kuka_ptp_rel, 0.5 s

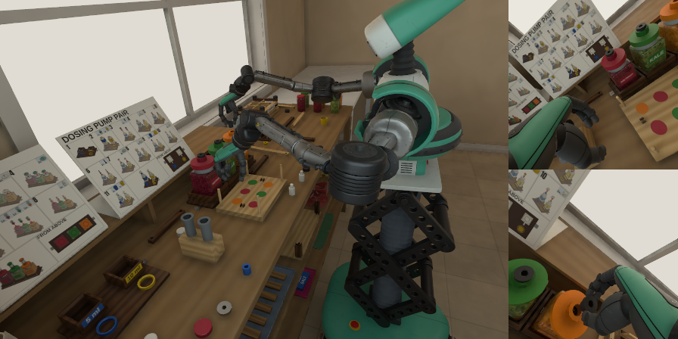R joints 80 12 -53 60 37 -82 36, 680 -76 228, 0 -1 -100, 100 -1 0, 23, tips 15 26 125, 24 63 125, 6 64 126, -10 43 56, -22 42 51. L joints 114 84 -105 122 71 -64 42, 464 315 206, -1 0 -100, -100 1 1, 38, tips 15 -20 125, 24 -73 125, 7 -73 126, -10 -40 66, -21 -39 60. Torso joints 308. Base. Camera 36 1008 670, 40 -78 -48, -91 -40 -10

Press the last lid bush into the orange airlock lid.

R: PTP_REL {A1 -1.89, A2 0.05, A3 -1.84, A4 1.66, A5 -2.27, A6 0.07, A7 1.24}
R: GRIP(8.2)
L: PTP_REL {A1 0.02, A2 -0.05, A3 0.01, A4 0.05, A5 -0.03, A6 -0.06, A7 0.09}
L: GRIP(38.3)
